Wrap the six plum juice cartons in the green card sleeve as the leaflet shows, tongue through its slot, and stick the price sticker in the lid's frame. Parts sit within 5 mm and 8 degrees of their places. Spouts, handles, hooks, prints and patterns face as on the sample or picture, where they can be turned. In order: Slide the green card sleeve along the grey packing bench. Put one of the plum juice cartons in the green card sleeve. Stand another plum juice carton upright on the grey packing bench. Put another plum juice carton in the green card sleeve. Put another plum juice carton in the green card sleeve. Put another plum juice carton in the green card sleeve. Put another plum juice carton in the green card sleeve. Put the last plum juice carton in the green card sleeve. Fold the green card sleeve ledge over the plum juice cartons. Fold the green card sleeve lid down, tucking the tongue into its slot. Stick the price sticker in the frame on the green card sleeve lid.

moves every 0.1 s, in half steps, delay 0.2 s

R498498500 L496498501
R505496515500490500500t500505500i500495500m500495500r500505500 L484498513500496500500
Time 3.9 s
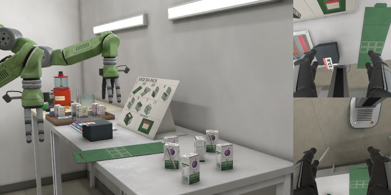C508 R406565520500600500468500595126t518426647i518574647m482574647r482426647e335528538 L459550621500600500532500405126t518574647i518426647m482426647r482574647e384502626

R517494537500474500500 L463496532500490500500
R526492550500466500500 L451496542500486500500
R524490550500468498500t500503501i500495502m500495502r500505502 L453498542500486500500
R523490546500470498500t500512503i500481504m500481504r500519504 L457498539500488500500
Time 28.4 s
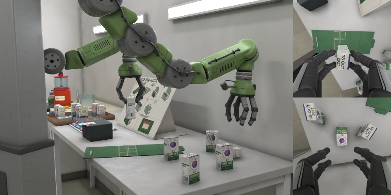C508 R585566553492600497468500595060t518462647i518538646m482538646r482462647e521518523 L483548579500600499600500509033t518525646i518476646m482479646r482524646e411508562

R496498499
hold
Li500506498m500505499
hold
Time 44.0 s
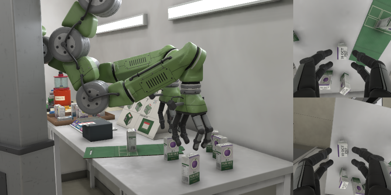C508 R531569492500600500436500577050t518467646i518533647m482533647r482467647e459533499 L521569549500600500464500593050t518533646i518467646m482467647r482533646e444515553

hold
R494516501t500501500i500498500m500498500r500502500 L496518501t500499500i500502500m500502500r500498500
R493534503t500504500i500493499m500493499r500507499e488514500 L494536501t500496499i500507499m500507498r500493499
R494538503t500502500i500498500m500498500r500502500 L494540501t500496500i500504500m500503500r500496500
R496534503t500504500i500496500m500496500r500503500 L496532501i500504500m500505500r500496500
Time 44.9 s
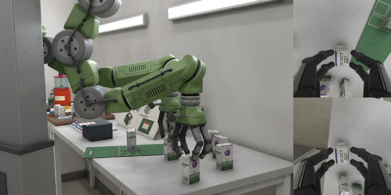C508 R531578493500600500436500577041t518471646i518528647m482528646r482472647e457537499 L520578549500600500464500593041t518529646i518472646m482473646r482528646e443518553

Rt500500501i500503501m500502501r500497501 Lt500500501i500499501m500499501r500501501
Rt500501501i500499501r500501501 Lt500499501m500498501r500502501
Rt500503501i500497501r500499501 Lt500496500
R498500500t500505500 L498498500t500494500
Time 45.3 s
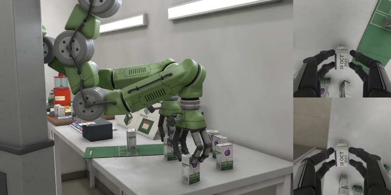C508 R531580493500600500436500577035t518473646i518524646m482526646r482475646e456538499 L521581549500600500464500593037t518527646i518474646m482474646r482526646e443519553

Rt500505500i500495500 Lt500495500
Rt500501500i500499500m500499500r500501500 Lt500495500
Rt500504499i500494498m500494499r500507498 Lt500495500
Rt500505498i500491497m500492498r500509498 Lt500498499i500504499m500504499r500496499
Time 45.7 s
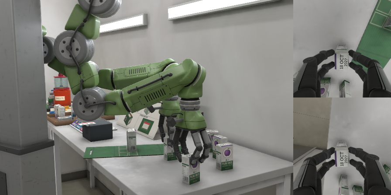C508 R531580493500600500436500577031t518476647i518523647m482527647r482474647e456538499 L521581549500600500464500593033t518522647i518473647m482473647r482527647e443519553

Rt500506498m500492498r500509498 Lt500496498i500510498m500510498r500491498
Lt500496498
Lt500494498
Li500507498m500506498
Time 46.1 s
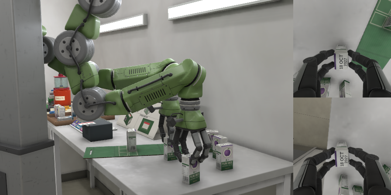C508 R531581493500600500436500577029t518477646i518522646m482525646r482477646e456538499 L521581549500600500464500593030t518520647i518474647m482475646r482525646e443519553

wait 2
R496488499 L498488498
R502474502500498500500 L498474498
R531454510500494500500 L498444500500496500500
R563440518500488500500e572464494 L496416501500492500500e506492501
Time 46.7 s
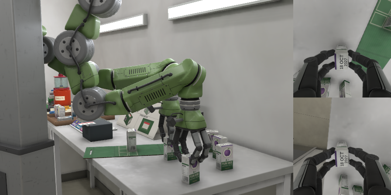C508 R531580493500600500436500577029t518477646i518522646m482525646r482477646e456538499 L521581549500600500464500593028t518520646i518475647m482476646r482524646e443519553

R586432526500484500500 L493400505500490500500
R595428530502482500500 L488402512500486500500
R596426532502482498500 L473422532500484502500
R588430536500482498500 L459442551500482502500
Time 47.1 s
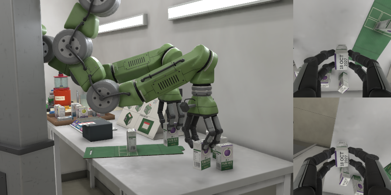C508 R542569496500600500430500572029t518477646i518522646m482525646r482477646e470531498 L520565549501600500460500592028t518520646i518475647m482476646r482524646e444517553

R563442551500482498500 L441466573500480502500
R534456573502482498500 L429482585500478502500
R498476596502480498500 L424492592500478502500
R473490611500480498500 L424494594500478502500
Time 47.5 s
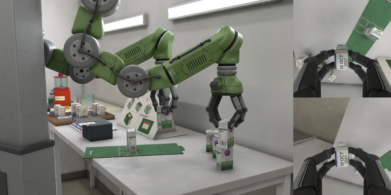C508 R561555505500600500421500562029t518477646i518522646m482525646r482477646e489520500 L513552559501600500448500586028t518520646i518475647m482476646r482524646e439516558

R459498616500480500500 L424494592500476502500
R459498616502480500500 L424494592500476502500
R455498615502480500500 L426494592500478502500
R446498612502480500500 L426494594502478502500
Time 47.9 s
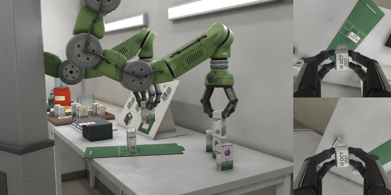C508 R558553527500600499413501550029t518477646i518522646m482525646r482477646e489518506 L498550578501600500435501576028t518520646i518475647m482476646r482524646e427516564

R437498606502480500500 L424494594502478502500
R428498600502480500500 L426494590500478502500
R418498593502480502500 L437496575500482502500
R411498590502480502500 L452496556500486502500
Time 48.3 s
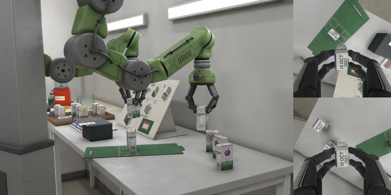C508 R548553551501600499407501536029t518477646i518522646m482525646r482477646e487518512 L483549598501600500424501565028t518520646i518475647m482476646r482524646e416515569

R410498583502480502500 L473498530502492502500
R408498575502480500500
R406498553502480500500
R404500529500480502500
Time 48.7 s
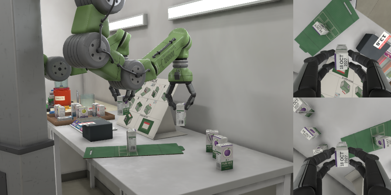C508 R532553569501600500403501524029t518477646i518522646m482525646r482477646e482518517 L473549610500600499417501556028t518520646i518475647m482476646r482524646e412514572

R400502499500480502500
R397502475500480502500
R393504451500482502500
R396504438500482502500
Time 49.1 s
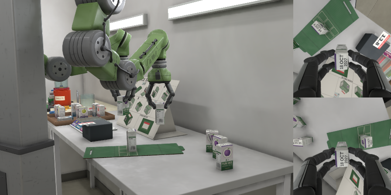C508 R510553578501600500400501507029t518477646i518522646m482525646r482477646e475518515 L473549610500600500417500556028t518520646i518475647m482476646r482524646e412514572

R413504441500484502500
R436504453500488502500
R466502474498492502500
hold
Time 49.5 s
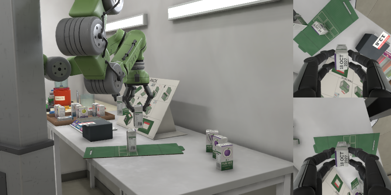C508 R489553567501600501400501494029t518477646i518522646m482525646r482477646e466520499 L473549610500600500417500556028t518520646i518475647m482476646r482524646e412514572

Re496468489 Le489460494
L498498500
Re495470487
hold
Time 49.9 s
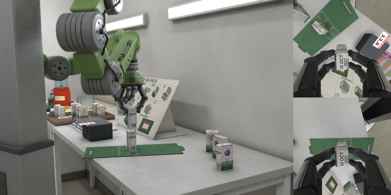C508 R485554564500600500400500491029t518477646i518522646m482525646r482477646e465520495 L473549610499600500417499556028t518520646i518475647m482476646r482524646e411511572

hold
R498500498
L500500498
hold
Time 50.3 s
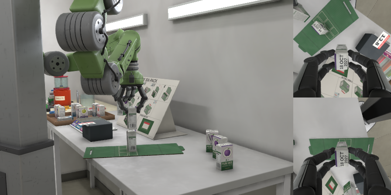C508 R485554564500600500400500491029t518477646i518522646m482525646r482477646e465519495 L473549610500600500417500556028t518520646i518475647m482476646r482524646e410509571

hold
hold
R498516500
R500538500e499520496
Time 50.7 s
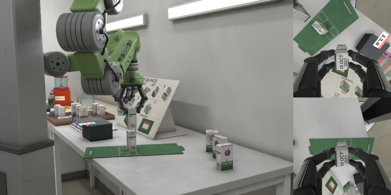C508 R485554564500600500400500491029t518477646i518522646m482525646r482477646e465520495 L473549610500600500417500556028t518520646i518475647m482476646r482524646e410509571

R501560504
R499574504e498536492 Le500498500
R499578506
R497574505
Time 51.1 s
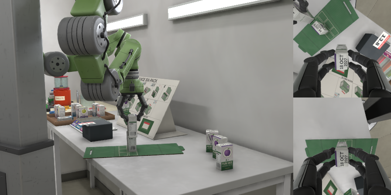C508 R485564565500600500400500491029t518477646i518522646m482525646r482477646e465524495 L473549610500600501417500556028t518520646i518475647m482476646r482524646e410509571

R497554505
R498534502
R498516500
R498508498t500504499i500494499m500495499r500505499
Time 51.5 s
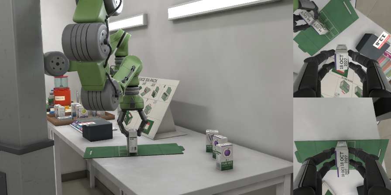C508 R485578566500600500400500491029t518477646i518522646m482525646r482477646e464531494 L473549610500600500417500556028t518520646i518475647m482476646r482524646e410509571

Rt500501500i500498500m500498500r500502500
Rt500499500i500501500m500501500r500499500
Rt500499500i500501500m500501500r500499500
Rt500498500i500502500m500502500r500498500
Rt500497500i500502500m500502500r500498500
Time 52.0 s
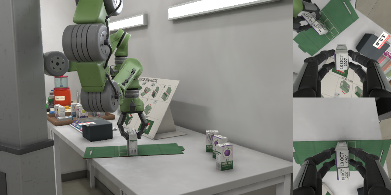C508 R485580566500600500400500491031t518476647i518523647m482527647r482476647e464532493 L473549610500600500417500556028t518520646i518475647m482476646r482524646e410509571

Rt500495500i500507500m500505500r500495500 Lm500505499r500493498
hold
Rt500497500m500502500r500496500
hold
Rm500499500
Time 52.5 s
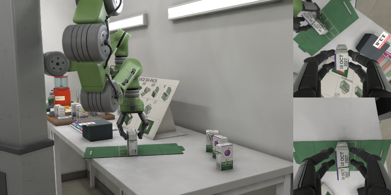C508 R485580566500600500400500491041t518471647i518528647m482531647r482471647e464532493 L473549610500600500417500556028t518520646i518475647m482476646r482524646e410509571

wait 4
R500500500
hold
hold
hold
R500484498
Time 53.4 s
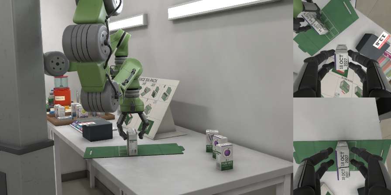C508 R485580566500600500400500491045t518470647i518530647m482531647r482470647e464532494 L473549610500600500417500556028t518520646i518475647m482475646r482524646e410509571

R500468500500498500500t500497500i500502500m500502500r500498500
R508456509500492498500i500503500
R521454523500484498500r500498500
R546464546500468500500
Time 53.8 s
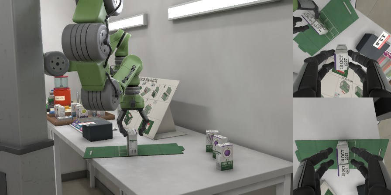C508 R485576567500600500401500490047t518469647i518531647m482531647r482469647e465531494 L473549610500600500417500556028t518520646i518475647m482475646r482524646e410509571

R569478562500452500500m500501500
R584486547500444500500
R590492513502442500500 L501500496500496500500
R595496474502442500500 L511504473500474500500e503504493
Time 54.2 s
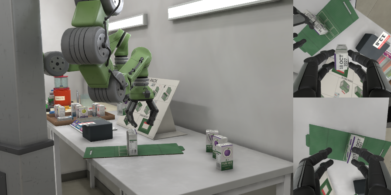C508 R494569575500600500405500469050t518467647i518533647m482532647r482468647e468527505 L473549610500600501417500556028t518520646i518475647m482475646r482524646e410509571

R595496445502444498500e507490497 L521506451500452500500e504504487
R594498429502442498500e512482488 L525510440500440500500e507506484
R593500423500442498500 L527516440500438500500e511518486
R589500422500444498500e509490494 L528518444500438498500e512518488
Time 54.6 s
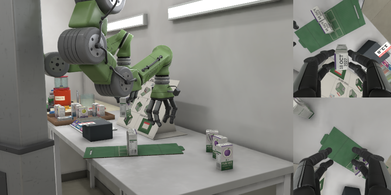C508 R517568571499600501430500429050t518467647i518533647m482533647r482468647e473523509 L476550604500600500406499535028t518520646i518475647m482475646r482524646e411510570

R582502419500444498500 L525520450500442498500e510516488
R579500413500442498500 L517510470500464498500
R576498408500442498500 L504502489500486500500
R572498407500442498500
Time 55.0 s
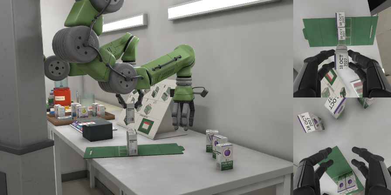C508 R536568554499600501465501406050t518467647i518533647m482533647r482468647e476520507 L482554593500600501400500494028t518520646i518475647m482475646r482524646e413513567

R572498407499442496500
R572498407497444496500
R570500409498446498500
R561498425498452498500
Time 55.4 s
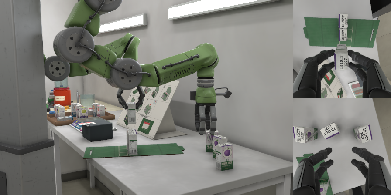C508 R550568537499600501501501400050t518467647i518533647m482533647r482468647e480516505 L483554592499600501400499491028t518520646i518475647m482475646r482524646e413513566

R544498445500464498500
R523498469500480498500
hold
hold
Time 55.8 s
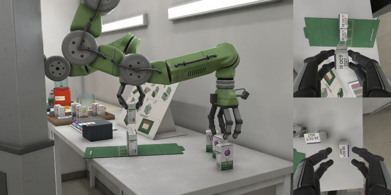C508 R564569520499600501536501407050t518467647i518533647m482533647r482468647e488513504 L483554592499600501400499491028t518520646i518475647m482475646r482524646e413513566

hold
hold
hold
R496510499t500502499i500497499m500497499r500503499e498500500 L498518498
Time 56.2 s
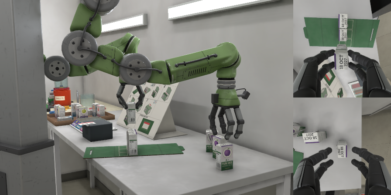C508 R564568520499600500537501407050t518467647i518533647m482533647r482468647e489513503 L482554593500600501400500491028t518520646i518475647m482475646r482524646e413513566

R494522499t500505499i500492499m500493499r500507499e494500499 L495540497498502498500
R492526502t500501500i500498500m500499500r500502500e494508499 L495560497e496520499
R494522501500500498500t500504500i500494499m500494500r500506499 L497570496
R496520501t500500501i500501501m500501501r500499501 L497578493
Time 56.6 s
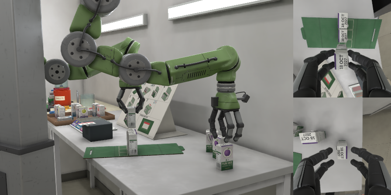C508 R564571520499600500537501407046t518469646i518531646m482531646r482470646e488513503 L483559592500600500400500492028t518520646i518475647m482475646r482524646e413516566

R496520499t500501500i500500501m500499500 L497576493
R498518498i500501500 L499554494
R498516498i500499500r500501500e500502500 L497534494e495524497
R496518501t500504499i500494498m500494499r500507498 L497518496
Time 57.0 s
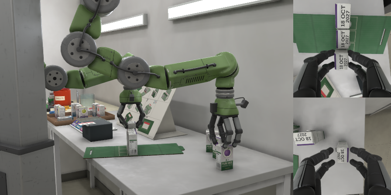C508 R563576520500600500537500407042t518471646i518529647m482528646r482472647e488515503 L482576591499600499400499492028t518520646i518475647m482475646r482524646e411522565

R496516501t500501500i500499500m500499500r500501499 L496510499
R498508500t500502500i500496499m500496500r500504499
Rt500499501i500502501m500502501r500497501 L498500498
hold
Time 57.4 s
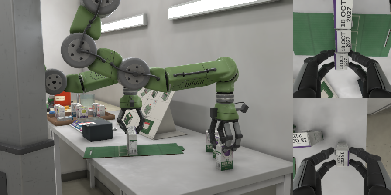C508 R563580520500600500537500407037t518473646i518526646m482526646r482475646e487516503 L483580591500600500400500492028t518520646i518475647m482475646r482524646e410526565

Rt500502501i500498501m500498501r500501501 Lt500496499i500505499m500505499r500495499
Rt500505500i500495500m500495500r500505500 Lt500499500i500502500m500502500r500498500
Rt500506500 Lt500501500i500499500m500499500r500501500
R498498498t500501500i500499500m500497500r500505500 Lt500501500i500499500m500499500r500501500
